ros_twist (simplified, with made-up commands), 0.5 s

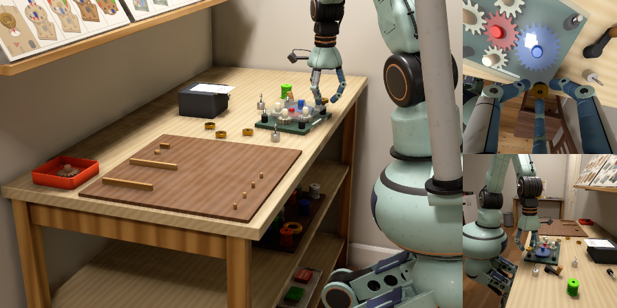R 232 -320 62, -1 0 -100, -28 -96 0, 36, tips 0 -26 147, 23 13 147, -23 13 147. Base. Camera -100 1387 554, 32 -88 -36, -94 -33 -1

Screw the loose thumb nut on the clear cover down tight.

twist: {linear: {x: 0.000, y: 0.000, z: 0.000}, angular: {x: 0.01, y: -0.01, z: 2.16}}
gripper: {position: 0.036}
thumb: {thumb_x: 0.000, thumb_y: 0.000, thumb_z: 0.000}
index: {index_x: 0.000, index_y: 0.000, index_z: 0.000}
middle: {middle_x: 0.000, middle_y: 0.000, middle_z: 0.000}
cmd_vel: {linear: {x: 0.000, y: 0.000}, angular: {z: 0.000}}
